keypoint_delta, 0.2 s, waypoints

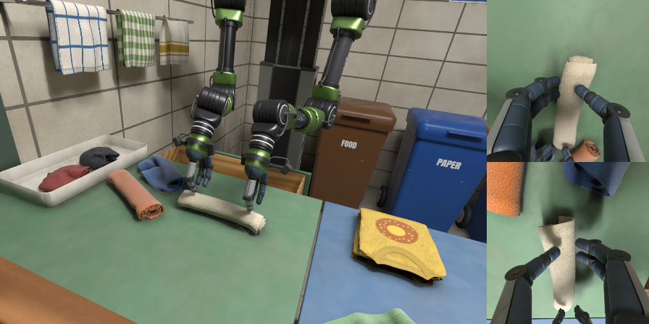R -98 405 686, -1 100 -2, 36 2 93, 23, tips 0 -20 145, 12 20 147, -12 20 147. L 58 404 614, -1 100 -2, -36 -2 -93, 22, tips 0 20 146, 12 -19 147, -12 -19 146. Base. Camera 1273, 4 43 90, 100 -8 0

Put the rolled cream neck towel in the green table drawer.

R508519521482487453493505481t500492500i500508500m500508500 L508519518482488455493506483t500508500i500492500m500492500
